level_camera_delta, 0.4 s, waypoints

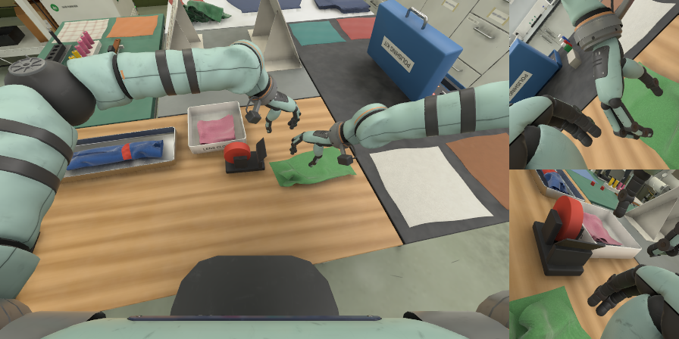R 139 458 316, -17 98 -12, -73 -4 69, 50, tips 13 8 104, 18 71 105, 3 70 105. L 70 379 359, -1 100 3, -96 0 -29, 49, tips 13 -8 104, 18 -70 106, 3 -70 105. Base. Head 0 52. Camera 1349, 0 86 51, 100 0 0

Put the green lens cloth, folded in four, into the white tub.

R551497485514450490499t500500500i500500500m500500500 L536523500498500499501t500500500i500500500m500500500 B500500500
